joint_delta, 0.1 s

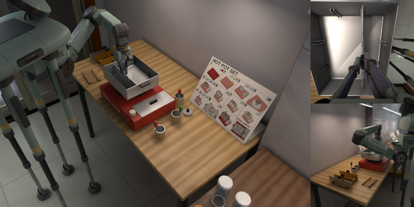R joints -11 113 66 121 58 96 -9, 411 -302 218, 0 -1 -100, -95 32 0, 7. Torso joints 608. Base. Camera -475 -1104 1080, 61 41 -68, 56 -83 0

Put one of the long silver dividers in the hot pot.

R500500501501501499500510 B500500500
